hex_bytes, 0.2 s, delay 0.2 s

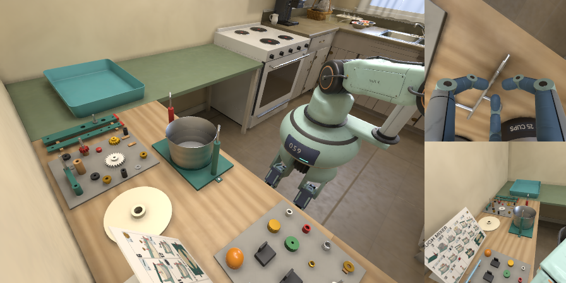R 533 623 100, -1 100 1, 68 1 -74, 26, tips 0 -21 133, 18 11 133, -18 11 133. Base. Camera 661, 5 64 76, 100 -7 0

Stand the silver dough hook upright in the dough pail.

7FB80887B800800800D19800800800800800800800800800800800800
